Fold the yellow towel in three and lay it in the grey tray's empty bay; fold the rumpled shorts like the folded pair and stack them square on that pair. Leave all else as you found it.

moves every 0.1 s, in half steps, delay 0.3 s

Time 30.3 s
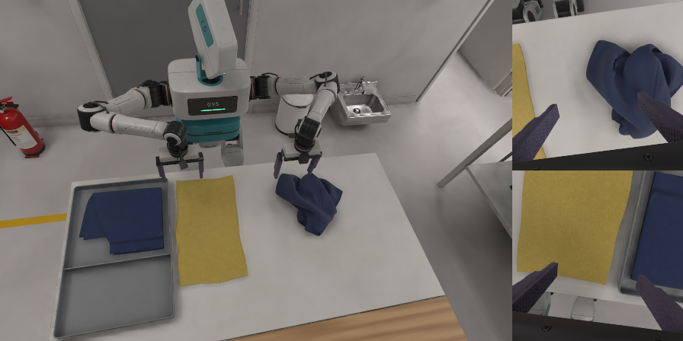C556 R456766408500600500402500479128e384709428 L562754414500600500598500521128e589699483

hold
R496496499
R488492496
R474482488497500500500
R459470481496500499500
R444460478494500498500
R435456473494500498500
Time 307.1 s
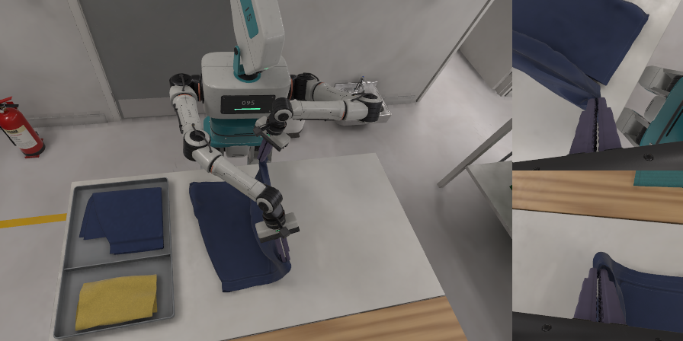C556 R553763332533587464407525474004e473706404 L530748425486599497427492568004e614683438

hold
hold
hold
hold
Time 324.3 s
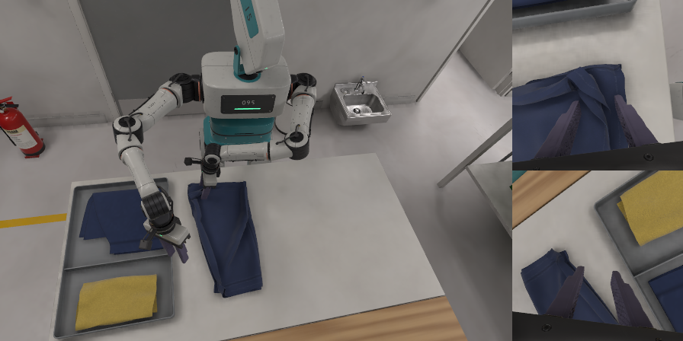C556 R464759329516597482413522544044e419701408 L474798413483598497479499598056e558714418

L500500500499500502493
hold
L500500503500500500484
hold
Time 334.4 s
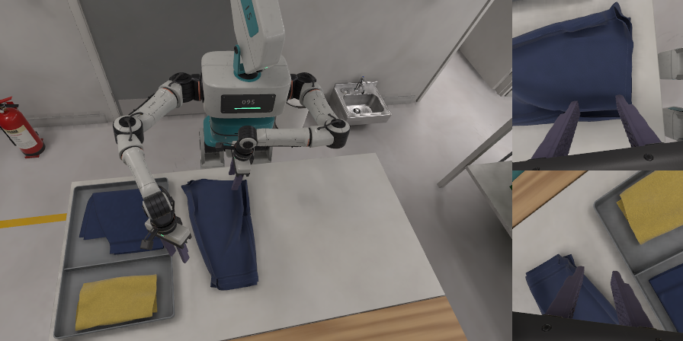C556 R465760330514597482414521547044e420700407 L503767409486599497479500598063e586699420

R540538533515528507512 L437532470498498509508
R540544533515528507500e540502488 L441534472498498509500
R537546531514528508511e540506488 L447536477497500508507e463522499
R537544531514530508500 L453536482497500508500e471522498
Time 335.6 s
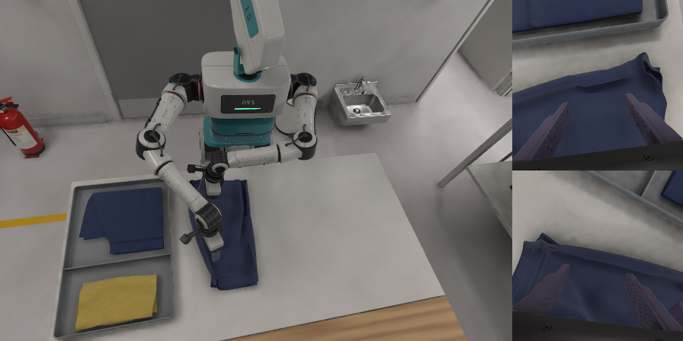C556 R487788348500600500454500589090e437708402 L474789397476597495479500598090e563713417

R498516499 L500516500
L500506500
hold
L500500500
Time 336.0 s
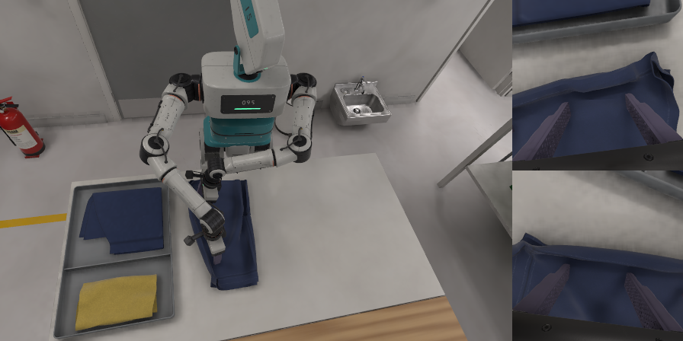C556 R489798349500600501461499592090e439713401 L472798396475597495479500598090e561718418

hold
hold
hold
hold
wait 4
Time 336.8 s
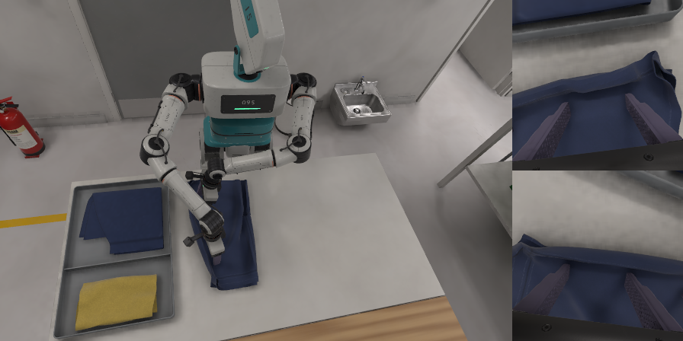C556 R489799349500600501461499592090e438713401 L472798396475597494479500598090e561718418

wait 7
R500498500 L500498500
R498494499497500500500 L498496499500500503500
R494492498 L494492498499500504500
R488492496 L488492499500500507500
R484494495 L482494497498502509500
R482496491 L478496496498502509500
R480498490 L476496495498500509500
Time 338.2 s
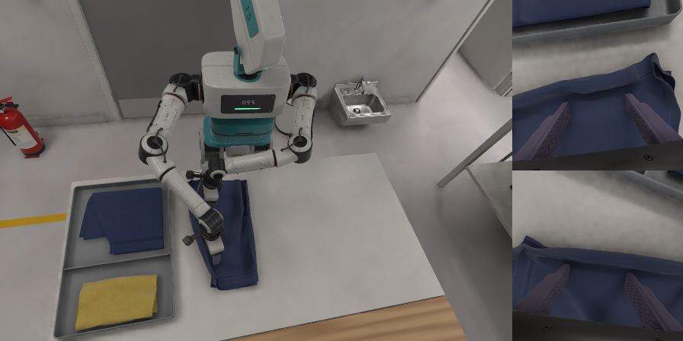C556 R488797348500600499461500592090e437712401 L471796396472596494478500598090e562718418

R477498490 L475498496497500510500
R477500490 L478498496497500510500
R479502491 L478500496499500512500
R479504491 L478502493499500512500
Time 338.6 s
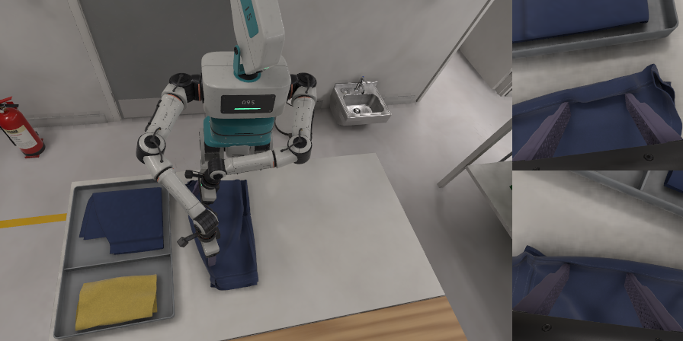C556 R483796346500600500461500592090e435712402 L466796395466594493479500598090e561720418

R479504491 L478504496497500510500
R479506491 L477504497497500510500
R480508493 L480506497498500509500
R483508492 L481506495498500509500
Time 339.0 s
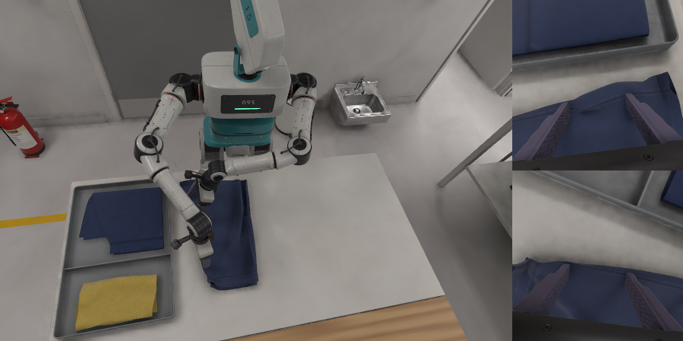C556 R479797344500600500460500592090e433713402 L461796394458590491479500598090e561722418

R485506493 L482506497498500509500
R489504494 L490504497
R492502497 L494504498
L496502499499500502500
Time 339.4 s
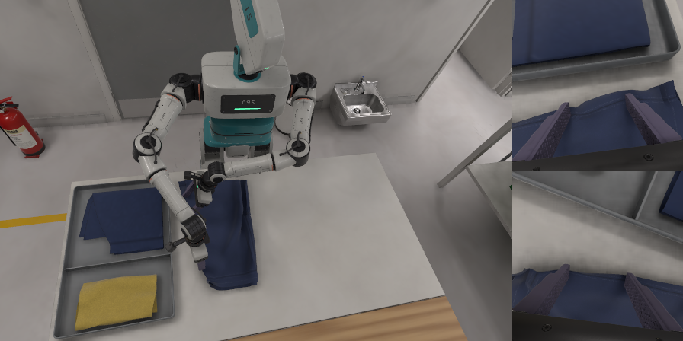C556 R475799343500600500461500592090e432714402 L457797393452587490479500598090e561725418

hold
hold
R500490500 L503490500
R500478500500500500497 L503480500500500500497
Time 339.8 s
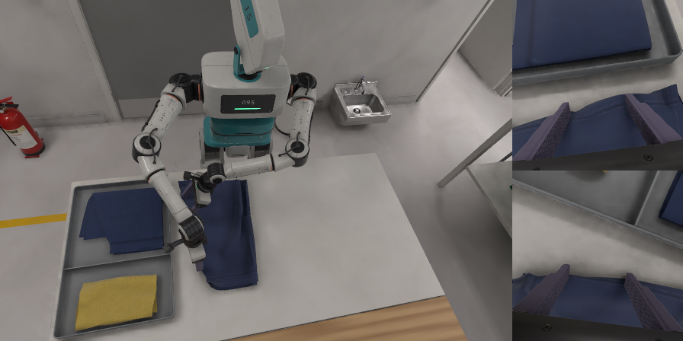C556 R474799342500600500460500592090e432714402 L456798393451587490479500598090e561726418

R498462499 L504464501
R494452501500502500493 L509450502500500500493
R486448505501506496500 L523448500501500496500
R478450509503508492494 L538454496503502490491
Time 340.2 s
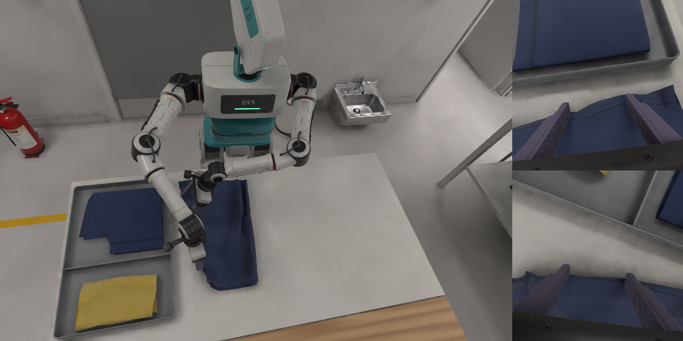C556 R474794342500600499461501592087e431712403 L457793393451587490479500598090e562723418

R463456515503510492500 L558460494504502488500
R455460523503510492495 L574464491503502487495
R454468530503510492500 L585470487503502487500
R462476537503510492500 L588478487503504487500
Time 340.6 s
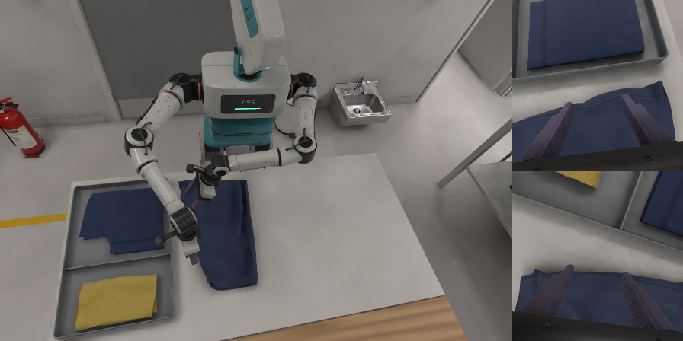C556 R470785343504600500465501594077e426708404 L463784393455589491480500598077e565718417

R477486540503510492500e449488531 L585490487504504488500
R492494544503510492500 L581496489503502490500
R504500551503510492500 L580500491501502488500
R515500559503510492497 L580500491503502487497
